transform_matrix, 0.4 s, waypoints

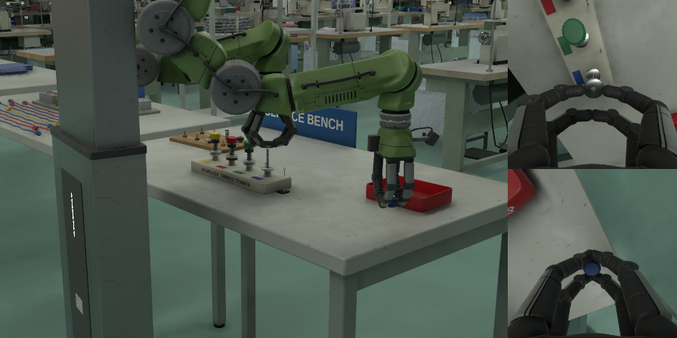R 362 -358 886, 0 0 -100, -30 -95 0, 0, tips 19 -3 146, 18 3 147, -18 3 146, -18 -3 147. L 310 20 923, 0 0 -100, 98 -18 0, 22, tips 18 20 132, 18 -18 132, -18 -6 127, -18 6 127. Base. Camera -567 -1415 1313, 49 84 -25, 86 -50 0
right matrix: 0.954 -0.300 -0.001 0.362 -0.300 -0.954 -0.005 -0.358 0.001 0.005 -1.000 0.886; gripper: 0.000; thumb: 0.019 -0.003 0.146; index: 0.018 0.003 0.147; middle: -0.018 0.003 0.146; ring: -0.018 -0.003 0.147
left matrix: 0.177 0.984 0.003 0.310 0.984 -0.177 0.000 0.020 0.001 0.003 -1.000 0.923; gripper: 0.022; thumb: 0.018 0.020 0.132; index: 0.018 -0.018 0.132; middle: -0.018 -0.006 0.127; ring: -0.018 0.006 0.127
base: 0.000 0.000 0.000

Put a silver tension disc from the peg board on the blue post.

right thumb: 0.018 -0.001 0.145; index: 0.018 0.000 0.145; middle: -0.018 0.000 0.145; ring: -0.018 0.000 0.145
left matrix: 0.177 0.984 0.004 0.310 0.984 -0.177 0.000 0.021 0.001 0.003 -1.000 0.920; gripper: 0.007; thumb: 0.018 0.009 0.126; index: 0.018 -0.003 0.124; middle: -0.018 -0.003 0.124; ring: -0.018 0.003 0.124
